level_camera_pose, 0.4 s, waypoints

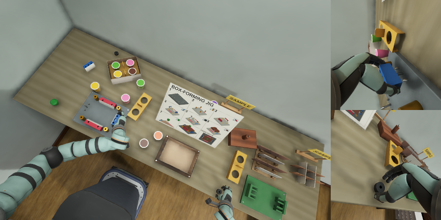R 401 936 -156, 0 100 0, 76 0 65, 39, tips 13 14 104, 18 65 106, 3 65 105. L -173 904 220, -56 78 27, -43 0 -90, 58, tips 14 -4 104, 18 -75 105, 4 -75 105. Base. Camera 964, 10 95 30, 99 -11 0
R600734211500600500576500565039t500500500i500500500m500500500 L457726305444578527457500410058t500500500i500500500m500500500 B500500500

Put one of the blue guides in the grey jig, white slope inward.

R600736211500600500576500565039 L457729305444578527457500410043t500478498i500513499m500508499
